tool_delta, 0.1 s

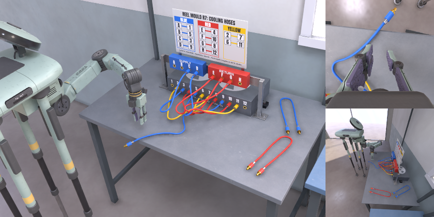R -239 1107 1403, -2 100 -4, -86 0 51, 30. Base. Camera 1210, -7 60 80, 99 11 0

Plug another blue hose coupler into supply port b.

R532509520498498535500 B500500500
